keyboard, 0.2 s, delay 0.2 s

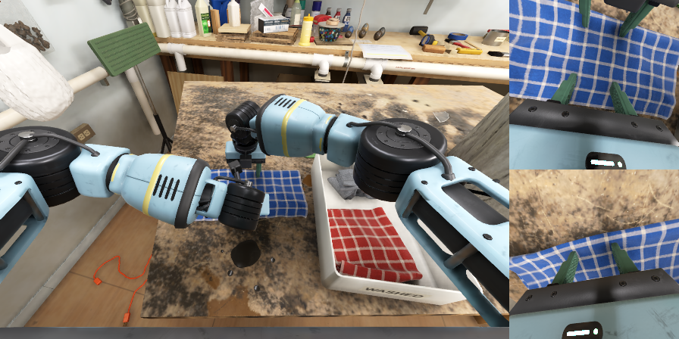R -26 465 416, -1 100 6, 100 1 2, 62. L -24 463 301, -1 82 57, 100 0 1, 62. Base. Head 0 47. Camera 484, 0 73 68, 100 0 0

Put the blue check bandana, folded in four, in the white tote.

L> f3
